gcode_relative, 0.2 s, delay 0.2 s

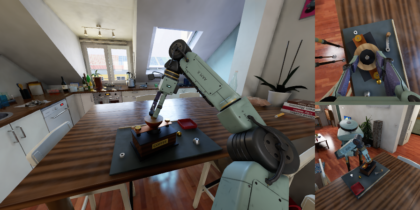R 658 122 180, -11 36 -93, 96 27 -1, 47. Base. Head 13 19. Camera 247 21 352, 92 21 -33, 22 -97 0

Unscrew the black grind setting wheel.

G91 G1 X-3.7 Y1.3 Z0.2 A0.2 B-0.1 C-24.3 S49.0
